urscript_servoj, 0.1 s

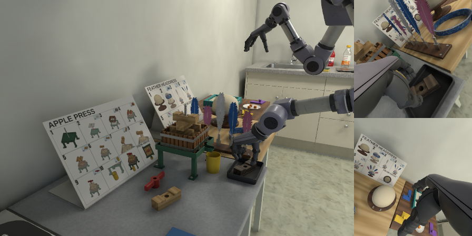R joints 15 14 133 14 -110 10, 458 -308 1209, 0 0 -100, 100 0 0, 96, tips 15 -12 123, 26 105 124, 5 106 125, -16 106 122, -40 102 103. L joints -36 -1 108 12 -36 -21, 243 244 842, 1 0 -100, -98 21 -1, 50, tips 15 -14 124, 23 -79 126, 5 -79 125, -11 -40 66, -27 -37 59. Torso joints 730. Base. Camera -114 1117 1314, 59 -74 -32, -79 -62 -1
servoj([0.2589, 0.2484, 2.3256, 0.2446, -1.9181, 0.1801]) # right
rq_move(0) # right
set_thumb([0.015, -0.012, 0.123]) # right
set_index([0.026, 0.105, 0.124]) # right
set_middle([0.005, 0.106, 0.125]) # right
set_ring([-0.016, 0.106, 0.122]) # right
set_little([-0.040, 0.102, 0.103]) # right
servoj([-0.6243, -0.0122, 1.8771, 0.2110, -0.6230, -0.3600]) # left
rq_move(123) # left
set_thumb([0.015, -0.014, 0.124]) # left
set_index([0.023, -0.079, 0.126]) # left
set_middle([0.005, -0.079, 0.125]) # left
set_ring([-0.011, -0.040, 0.066]) # left
set_little([-0.027, -0.037, 0.059]) # left
set_torso([0.730])
set_base([0.000, 0.000, 0.0000])

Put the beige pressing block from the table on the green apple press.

servoj([0.2598, 0.2438, 2.3250, 0.2406, -1.9188, 0.1772]) # right
servoj([-0.6381, 0.1229, 1.9580, 0.2534, -0.6778, -0.2540]) # left
set_ring([-0.011, -0.040, 0.065]) # left
set_little([-0.027, -0.037, 0.060]) # left
set_base([0.000, 0.000, 0.0002])
